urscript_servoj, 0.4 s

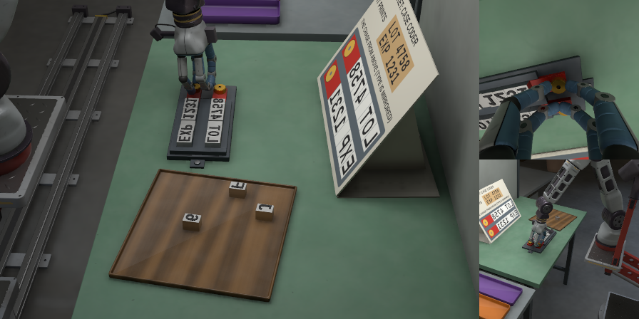R joints -34 23 125 -13 26 -33, 699 233 41, 14 -3 -99, 20 98 0, 19, tips 18 -18 146, 18 17 146, -18 6 142, -18 -6 142. Torso joints 355. Camera 857 -1201 927, -4 80 -60, 100 5 -1
servoj([-0.5849, 0.4048, 2.1847, -0.2278, 0.4601, -0.5842])
rq_move(217)
set_thumb([0.018, -0.018, 0.146])
set_index([0.018, 0.017, 0.146])
set_middle([-0.018, 0.006, 0.142])
set_ring([-0.018, -0.006, 0.142])
set_torso([0.355])

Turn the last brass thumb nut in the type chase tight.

servoj([-0.5973, 0.4275, 2.1415, -0.2485, 0.5996, 0.3376])
rq_move(248)
set_thumb([0.018, -0.001, 0.139])
set_index([0.018, -0.005, 0.136])
set_middle([-0.018, -0.005, 0.137])
set_ring([-0.018, 0.005, 0.137])
